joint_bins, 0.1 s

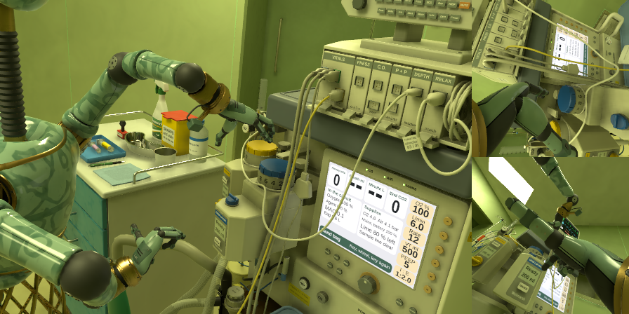R joints 82 17 39 114 -64 98 -37, 385 34 1065, 70 68 -20, 25 2 97, 10, tips 104 15 34, 18 42 103, 4 34 54. L joints 147 2 45 67 -77 -78 47, 495 137 1266, 8 47 -88, -97 -15 -17, 81, tips 13 18 99, 18 -94 102, 4 -97 101. Torso joints 771. Camera 533 -752 1571, -6 93 -36, 99 9 8

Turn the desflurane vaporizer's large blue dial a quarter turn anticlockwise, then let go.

128 128 128 128 128 128 128 33 128 128 128 128 128 128 128 128 128 128 128 128 128 128 128 128 255 128 128 128 128 128 128 128 128 128 128
